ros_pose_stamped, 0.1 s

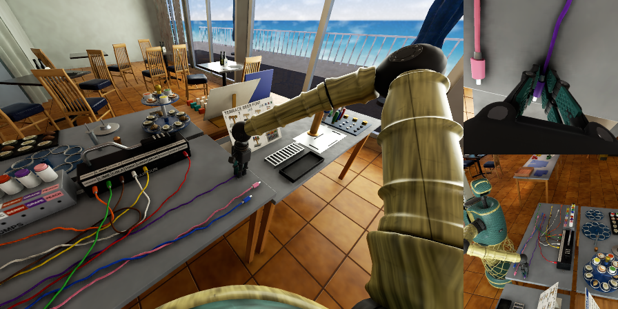R 714 -196 838, 0 0 -100, 91 41 1, 16. Base. Camera 134 -20 1428, 76 -17 -62, -22 -97 0
pose: {position: {x: 0.7137, y: -0.1956, z: 0.8381}, orientation: {x: 0.545, y: 0.838, z: 0.002, w: 0.001}}
gripper: {position: 0.0156}
base: {forward: 0.0000, left: 0.0000, turn_left: 0.000}

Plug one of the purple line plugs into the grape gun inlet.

pose: {position: {x: 0.7150, y: -0.1917, z: 0.8562}, orientation: {x: 0.541, y: 0.841, z: 0.003, w: 0.001}}
gripper: {position: 0.0000}
base: {forward: 0.0001, left: 0.0000, turn_left: 0.000}
